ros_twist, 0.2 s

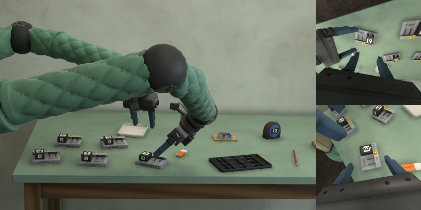R 744 -438 65, -15 65 -74, 97 23 0, 92. L 705 -382 156, 38 9 -92, -24 97 0, 52. Camera -676 -1390 703, 79 55 -27, 58 -82 4

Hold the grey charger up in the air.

right_twist: {linear: {x: -0.003, y: 0.011, z: -0.040}, angular: {x: 0.00, y: 0.00, z: 0.00}}
right_gripper: {position: 0.092}
left_twist: {linear: {x: 0.000, y: 0.000, z: 0.000}, angular: {x: 0.00, y: 0.00, z: 0.00}}
left_gripper: {position: 0.052}
